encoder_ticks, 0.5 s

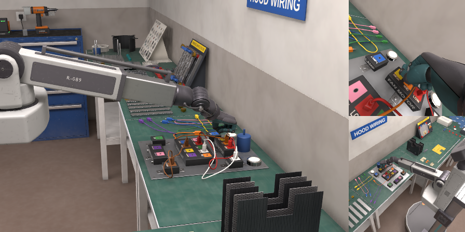R joints -5 75 156 30 -36 -33, 777 138 57, 9 16 -98, 92 37 14, 0, tips 36 65 102, 18 32 74, 5 28 80, -9 25 69, -19 28 64. Torso joints 698. Base. Camera 358 -1375 678, 14 93 -33, 99 -15 0
1994,2906,156,2385,1635,1671,0,36,65,102,18,32,74,5,28,80,-9,25,69,-19,28,64,698,0,0,2048

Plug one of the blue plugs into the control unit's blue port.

1995,2958,143,2357,1590,1710,0,35,65,102,19,31,74,5,29,74,-9,26,68,-19,29,65,698,0,0,2048
